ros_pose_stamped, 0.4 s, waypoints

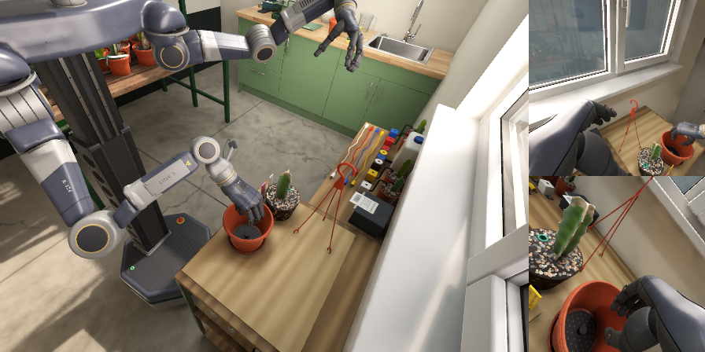R 508 20 153, 8 -9 -99, 98 17 7, 25, tips 15 27 124, 21 67 126, 4 67 126, -12 67 121, -28 69 109. L 531 408 496, -16 -61 -78, -92 37 -10, 96, tips 15 12 123, 21 -106 124, 4 -106 125, -13 -107 122, -28 -104 102. Base. Camera 717 -338 769, -29 62 -73, 86 51 9
right_pose: {position: {x: 0.5079, y: 0.0199, z: 0.1530}, orientation: {x: 0.645, y: 0.762, z: -0.006, w: 0.060}}
right_gripper: {position: 0.0249}
right_thumb: {thumb_x: 0.0150, thumb_y: 0.0268, thumb_z: 0.1241}
right_index: {index_x: 0.0211, index_y: 0.0668, index_z: 0.1255}
right_middle: {middle_x: 0.0039, middle_y: 0.0666, middle_z: 0.1256}
right_ring: {ring_x: -0.0123, ring_y: 0.0670, ring_z: 0.1214}
right_little: {little_x: -0.0275, little_y: 0.0690, little_z: 0.1091}
left_pose: {position: {x: 0.5311, y: 0.4085, z: 0.4956}, orientation: {x: 0.515, y: -0.789, z: 0.226, w: 0.246}}
left_gripper: {position: 0.0960}
left_thumb: {thumb_x: 0.0151, thumb_y: 0.0120, thumb_z: 0.1231}
left_index: {index_x: 0.0211, index_y: -0.1057, index_z: 0.1242}
left_middle: {middle_x: 0.0040, middle_y: -0.1062, middle_z: 0.1253}
left_ring: {ring_x: -0.0125, ring_y: -0.1069, ring_z: 0.1215}
left_little: {little_x: -0.0281, little_y: -0.1044, little_z: 0.1022}
base: {forward: 0.0000, left: 0.0000, turn_left: 0.000}

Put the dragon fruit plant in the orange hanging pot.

right_pose: {position: {x: 0.5103, y: 0.0237, z: 0.1630}, orientation: {x: 0.651, y: 0.757, z: -0.007, w: 0.057}}
right_gripper: {position: 0.0283}
right_thumb: {thumb_x: 0.0150, thumb_y: 0.0229, thumb_z: 0.1242}
right_index: {index_x: 0.0211, index_y: 0.0707, index_z: 0.1255}
right_middle: {middle_x: 0.0039, middle_y: 0.0710, middle_z: 0.1256}
right_ring: {ring_x: -0.0123, ring_y: 0.0715, ring_z: 0.1214}
right_little: {little_x: -0.0276, little_y: 0.0736, little_z: 0.1091}
left_pose: {position: {x: 0.5305, y: 0.4080, z: 0.4963}, orientation: {x: 0.518, y: -0.788, z: 0.225, w: 0.245}}
base: {forward: 0.0003, left: -0.0002, turn_left: 0.000}
